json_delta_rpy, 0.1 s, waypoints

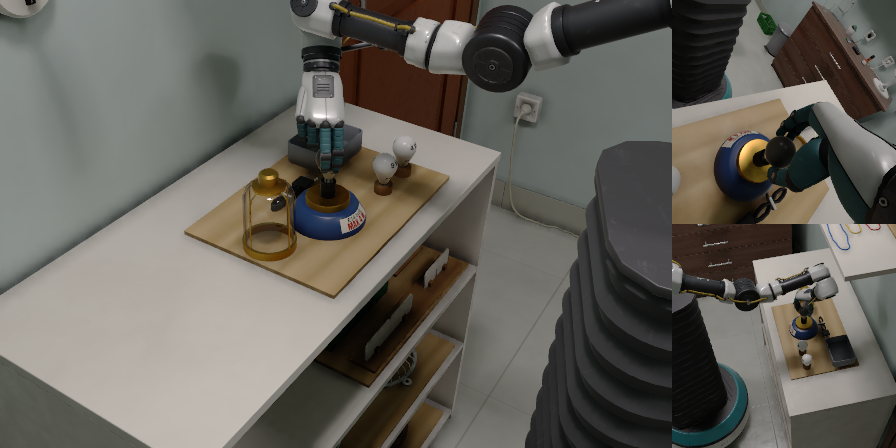R 527 -312 133, 0 0 -100, -23 97 0, 42, tips 14 17 125, 24 74 126, 6 74 126, -10 43 56, -22 42 51. Base. Camera 326 796 803, 13 -80 -58, -98 -19 3

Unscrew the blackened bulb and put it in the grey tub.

{"arm": {"position": {"x": 0.4, "y": -0.6, "z": -1.2}, "rotation": {"roll": 0.0, "pitch": 0.1, "yaw": -10.2}, "grip": 0.57, "thumb": {"thumb_x": 0.5, "thumb_y": -6.5, "thumb_z": 0.0}, "index": {"index_x": 0.0, "index_y": 8.4, "index_z": 0.0}, "middle": {"middle_x": 0.0, "middle_y": 8.0, "middle_z": 0.0}, "ring": {"ring_x": 0.0, "ring_y": -1.0, "ring_z": 1.5}, "little": {"little_x": 0.0, "little_y": -0.5, "little_z": 2.0}}, "base": {"forward": -0.1, "left": -0.2, "turn_left": 0.0}}
